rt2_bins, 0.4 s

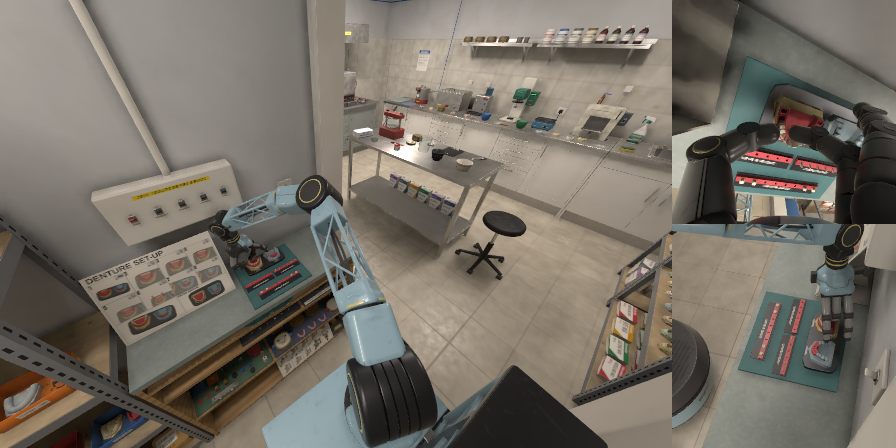R 863 93 67, 6 -14 -99, 41 -90 16, 10, tips 0 -17 158, 30 98 175, 0 16 161, -30 98 175. Camera 11 155 914, 63 -44 -64, -57 -82 0

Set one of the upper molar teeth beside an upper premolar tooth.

0 102 104 132 129 127 56 243 128 128 128 128 139 119 128 127 127 128 140 120
